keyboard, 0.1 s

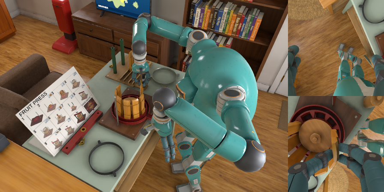R -10 902 987, 5 100 0, 99 -5 9, 4, tips 0 -12 144, 12 11 146, -12 9 147. L 60 761 506, -1 100 1, -47 -1 88, 126, tips 0 75 145, 12 -74 147, -12 -74 147. Base. Camera 1129, 0 71 70, 100 0 0

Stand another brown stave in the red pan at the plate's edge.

R> d2 f2 s2 x4
